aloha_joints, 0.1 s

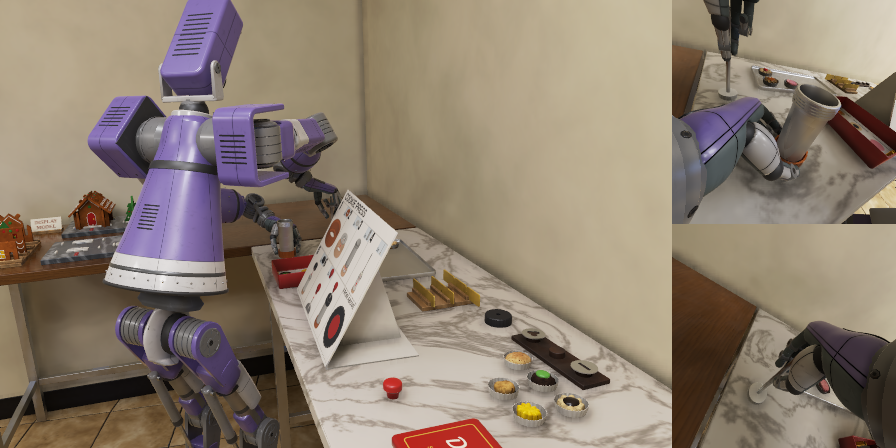R joints 108 0 -121 62 -114 90 -52, 595 -71 102, 8 -15 -98, 49 -85 18, 14, tips 15 32 125, 24 61 126, 7 61 126, -10 41 66. L joints 60 24 -55 64 108 -69 -27, 431 6 16, -63 -42 -65, -56 83 1, 33, tips 15 -13 124, 15 -77 125, 6 -45 63, -10 -43 56. Torso joints 490. Base. Camera -997 -922 559, 85 45 -26, 45 -89 -4
[1.044, 0.426, -0.958, 1.110, 1.879, -1.206, -0.465, 0.35, 0.015, -0.013, 0.124, 0.015, -0.077, 0.125, 0.006, -0.045, 0.063, -0.010, -0.043, 0.056, 1.888, -0.001, -2.104, 1.085, -1.997, 1.579, -0.910, 0.14, 0.015, 0.032, 0.125, 0.024, 0.061, 0.126, 0.007, 0.061, 0.126, -0.010, 0.041, 0.066, 0.490, 0.000, 0.000, 0.000]

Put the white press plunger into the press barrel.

[1.043, 0.426, -0.958, 1.110, 1.880, -1.206, -0.465, 0.19, 0.017, -0.039, 0.119, 0.018, -0.052, 0.119, 0.006, -0.046, 0.063, -0.010, -0.043, 0.056, 1.867, -0.010, -2.113, 1.063, -2.007, 1.563, -0.906, 0.04, 0.015, 0.038, 0.125, 0.023, 0.054, 0.126, 0.007, 0.055, 0.126, -0.010, 0.041, 0.067, 0.491, 0.000, 0.000, 0.000]
